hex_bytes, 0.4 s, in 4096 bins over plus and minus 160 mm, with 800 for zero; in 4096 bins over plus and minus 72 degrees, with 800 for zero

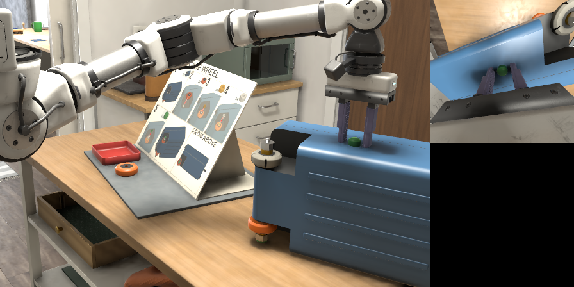R 259 286 890, 0 100 -1, -83 1 56, 35. Camera 519, 1 32 95, 100 -2 0

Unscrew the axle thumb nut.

81984174C80080081CAEB
